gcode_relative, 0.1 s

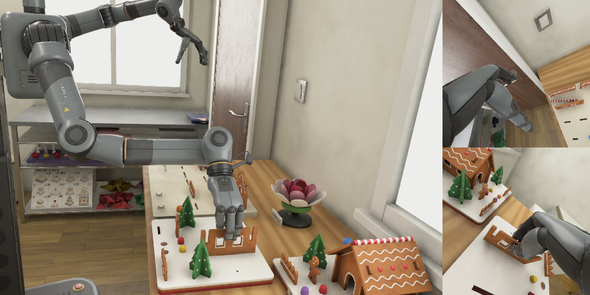R 422 -680 78, 2 -4 -100, -25 -97 4, 3, tips 16 36 124, 24 56 125, 6 56 124, -13 42 57. L 606 36 428, 0 0 -100, -100 0 0, 96, tips 17 13 122, 29 -106 123, 6 -107 125, -18 -107 121. Base. Camera 28 -1312 513, 46 84 -29, 88 -46 8

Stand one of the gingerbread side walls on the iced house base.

T1 G91 G1 X0.0 Y0.0 Z0.5 A0.0 B0.0 C0.0 S6.0
T1 M100 (thumb) -0.1 -1.3 -0.1
T1 M100 (index) 0.0 1.4 0.2
T1 M100 (middle) 0.0 1.3 0.2
